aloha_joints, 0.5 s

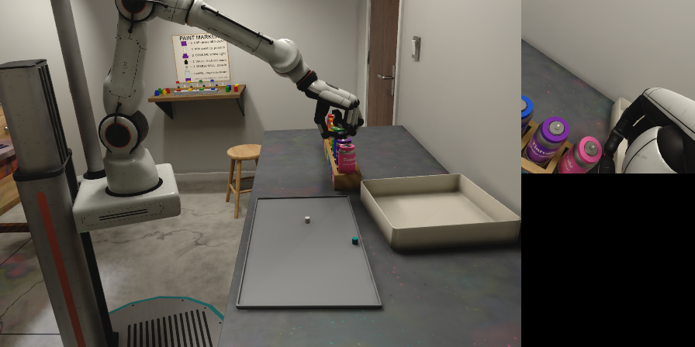R joints 16 10 110 -20 22 14, 671 -169 157, 8 -3 -100, 92 -39 9, 0, tips 25 51 154, 26 79 157, 9 64 89, -14 60 80, -31 59 72. Torso joints 481. Base. Camera 142 -1244 517, 23 90 -36, 96 -27 -6
[0.273, 0.172, 1.913, -0.356, 0.385, 0.242, 0.00, 0.025, 0.051, 0.154, 0.026, 0.079, 0.157, 0.009, 0.064, 0.089, -0.014, 0.060, 0.080, -0.031, 0.059, 0.072, 0.481, 0.000, 0.000, 0.000]

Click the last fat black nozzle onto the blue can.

[0.030, 0.271, 1.772, -0.716, 0.537, 0.684, 0.00, 0.025, 0.057, 0.152, 0.027, 0.073, 0.153, 0.009, 0.064, 0.089, -0.014, 0.061, 0.079, -0.031, 0.059, 0.073, 0.481, 0.000, 0.000, 0.000]
